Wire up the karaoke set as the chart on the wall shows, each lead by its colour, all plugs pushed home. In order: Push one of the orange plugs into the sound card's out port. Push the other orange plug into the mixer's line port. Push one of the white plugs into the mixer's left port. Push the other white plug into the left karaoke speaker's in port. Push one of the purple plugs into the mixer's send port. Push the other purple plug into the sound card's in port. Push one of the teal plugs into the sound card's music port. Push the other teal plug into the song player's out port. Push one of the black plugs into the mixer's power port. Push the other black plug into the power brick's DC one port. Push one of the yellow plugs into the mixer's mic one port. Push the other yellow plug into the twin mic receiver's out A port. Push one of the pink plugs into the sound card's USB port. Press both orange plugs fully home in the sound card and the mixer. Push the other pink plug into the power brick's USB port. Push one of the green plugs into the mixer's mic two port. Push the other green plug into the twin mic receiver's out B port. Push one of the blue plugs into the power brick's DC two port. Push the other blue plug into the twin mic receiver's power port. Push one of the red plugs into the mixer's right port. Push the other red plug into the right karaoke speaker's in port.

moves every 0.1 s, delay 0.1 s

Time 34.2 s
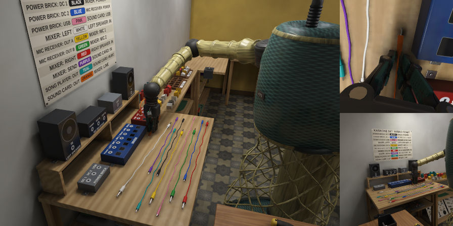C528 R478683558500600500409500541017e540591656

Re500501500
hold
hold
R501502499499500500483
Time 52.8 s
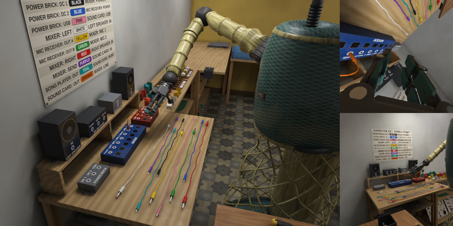C528 R478644541459542419532423444034e554542663

R502501500500497500500e494490493
R502500500499497500500
R503500500500497500500
R505501501502492499500e487476481
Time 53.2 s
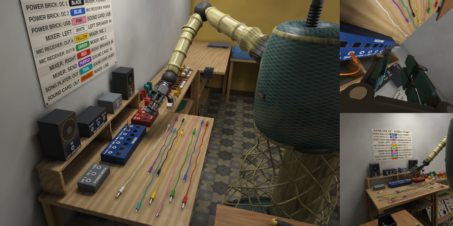C528 R479644542462542418534423445034e552536659

R508502503505486498500e477460465
R509503504507482497500e473455456
R510503504510479496500e473457452
R512504506515477495500e473456444
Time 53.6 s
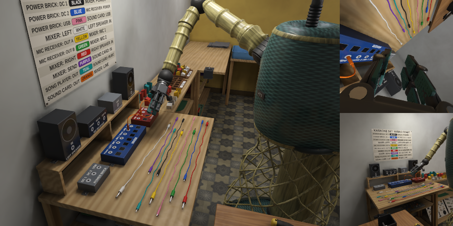C528 R482645543478547415542426448034e544523647

R512505508519476494500e473456437
R511505508523476493500e474458431
R511505508526476492500e475462427
R510505509527477492500e478468426
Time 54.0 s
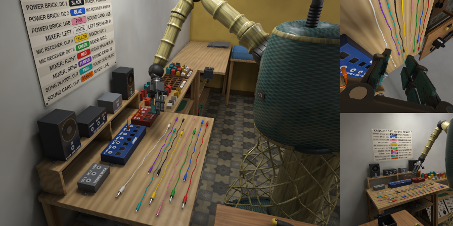C528 R487647547510569428555436446034e534505623

R510505509528478493500e480475426
R509505509529479493500e482481426
R509504508529481493500e483487428
R509504509530481494500e484494430
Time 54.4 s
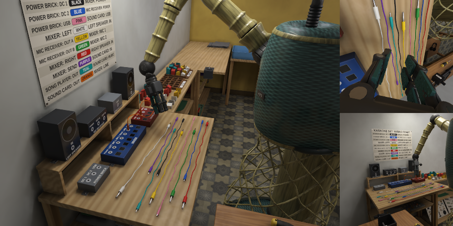C528 R490649551532586461565450443034e527494593

R509505509530482494500e485500434
R509505509530482494500e485507436
R508505510530482494500e485512440
R508506509530483495500e484518446
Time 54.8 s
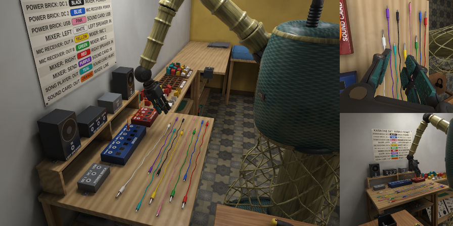C528 R494651556544588516578471445034e521494566

R508507509530483496500e484523447
R508509509529483497500e488526433
R508510509528484498500e492531419
R508512508527484498500
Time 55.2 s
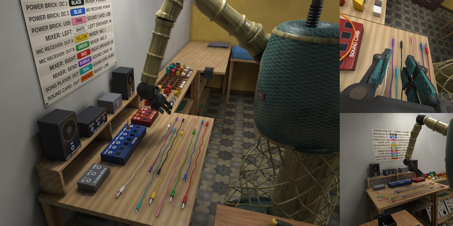C528 R498654560539569561589488457034e515502542

R508515508525485498500e494544431
R508524509519488499500e488546462
R508531509512492500500e486544479
R506531506
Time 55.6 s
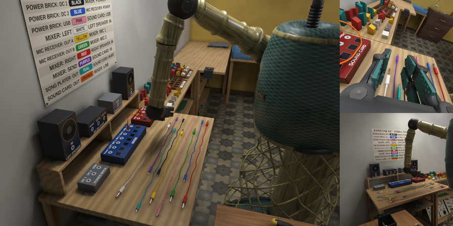C528 R501660564525542587596499473034e513519516

R504525502502498500500
R502513500
R501505500
hold
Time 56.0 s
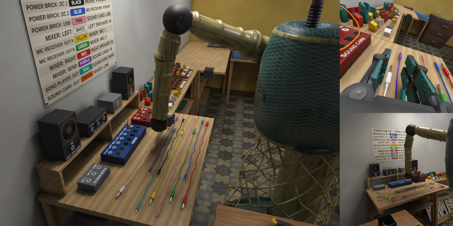C528 R502671566522537590597500477034e509531511

hold
R499505498500501500487
R497510497
R496514497
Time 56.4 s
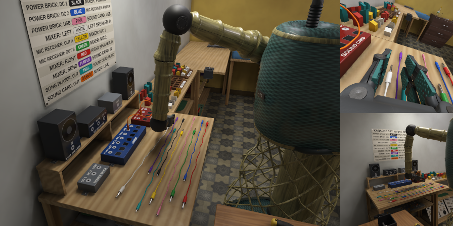C528 R502672566522537590597501476027e509532512

R496515497
R499515498
R500513500
R500509500
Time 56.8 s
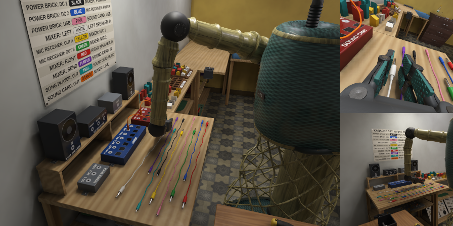C528 R501677565522537590597500476021e507538511

R500507500
R500503500499500500500
R500501500
hold
